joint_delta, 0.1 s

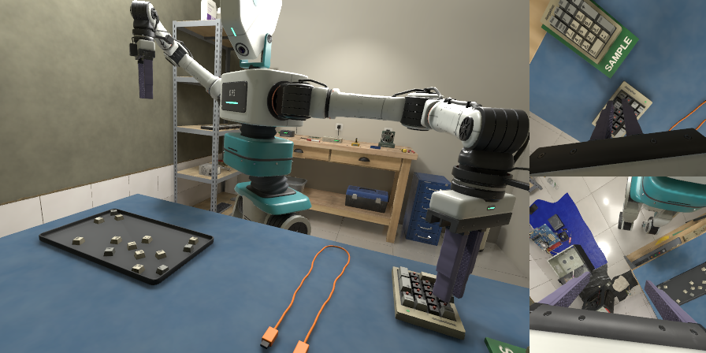R joints 134 40 -101 99 -54 102 -120, 395 -180 325, 0 0 -100, 0 100 0, 128. L joints 90 131 -95 87 90 -85 -142, 62 712 49, 0 0 -100, 99 -13 0, 21. Torso joints 374. Camera 536 881 316, -51 -83 -25, -86 51 8

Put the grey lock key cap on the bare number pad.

L505498487492503508495479
